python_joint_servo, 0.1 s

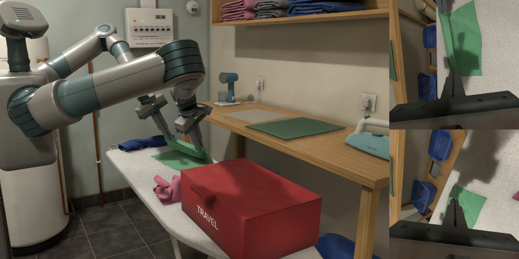R joints 115 40 -121 117 -99 47 150, 631 -135 965, 37 27 -89, -85 -29 -44, 2. L joints 122 22 -125 124 -106 55 24, 585 69 971, 44 -8 -90, -89 -17 -42, 2. Torso joints 663. Base. Camera 38 -1261 1369, 44 86 -25, 89 -46 -2
right.servo_j([2.013, 0.690, -2.117, 2.041, -1.726, 0.826, 2.618])
right.gripper.move(0.002)
left.servo_j([2.132, 0.389, -2.183, 2.162, -1.854, 0.963, 0.424])
left.gripper.move(0.002)
torso.move(0.663)
base.move(0.000, 0.000, 0.000)

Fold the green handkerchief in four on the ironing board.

right.servo_j([1.919, 0.772, -2.066, 2.196, -2.061, 0.863, 2.832])
right.gripper.move(0.000)
left.servo_j([2.078, 0.344, -2.187, 2.297, -2.124, 1.100, 0.691])
left.gripper.move(0.001)
torso.move(0.664)
base.move(0.000, 0.000, 0.001)
